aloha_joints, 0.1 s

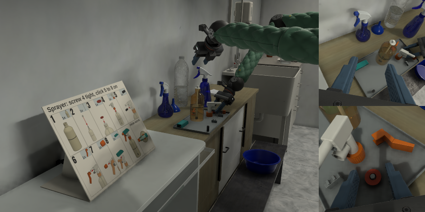R joints 89 24 -131 94 -8 -10 -79, 817 50 25, 39 66 -64, 86 -51 0, 44. L joints 59 76 -60 114 -90 44 -9, 779 394 342, 57 -51 -64, -67 -74 0, 46. Torso joints 777. Base. Camera 279 1684 535, 46 -84 -28, -88 -48 0
[1.035, 1.318, -1.039, 1.981, -1.570, 0.760, -0.159, 0.42, 1.552, 0.418, -2.279, 1.637, -0.135, -0.169, -1.380, 0.40, 0.777, 0.000, 0.000, 0.000]

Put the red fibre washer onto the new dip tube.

[1.035, 1.318, -1.039, 1.981, -1.570, 0.761, -0.160, 0.42, 1.552, 0.419, -2.280, 1.636, -0.134, -0.167, -1.380, 0.03, 0.777, 0.000, 0.000, 0.000]
